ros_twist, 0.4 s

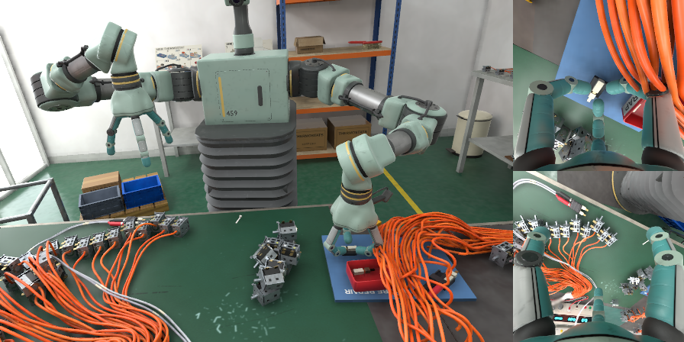R 400 -212 233, 0 0 -100, 0 100 0, 142, tips 0 -82 147, 71 41 147, -71 41 147. L 501 277 21, -12 0 -99, 46 89 -6, 25, tips 0 21 132, 17 -10 133, -18 -10 133. Base. Camera 1094 165 510, -89 -13 -44, -11 99 -7

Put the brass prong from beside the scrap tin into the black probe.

right_twist: {linear: {x: 0.000, y: 0.000, z: 0.000}, angular: {x: 0.00, y: 0.00, z: 0.00}}
right_gripper: {position: 0.142}
right_thumb: {thumb_x: 0.000, thumb_y: 0.000, thumb_z: 0.000}
right_index: {index_x: 0.000, index_y: 0.000, index_z: 0.000}
right_middle: {middle_x: 0.000, middle_y: 0.000, middle_z: 0.000}
left_twist: {linear: {x: -0.002, y: 0.000, z: -0.002}, angular: {x: 0.00, y: 0.00, z: 0.00}}
left_gripper: {position: 0.019}
left_thumb: {thumb_x: 0.000, thumb_y: -0.008, thumb_z: 0.000}
left_index: {index_x: -0.010, index_y: 0.006, index_z: 0.000}
left_middle: {middle_x: 0.010, middle_y: 0.007, middle_z: 0.000}
cmd_vel: {linear: {x: 0.000, y: 0.000}, angular: {z: 0.000}}
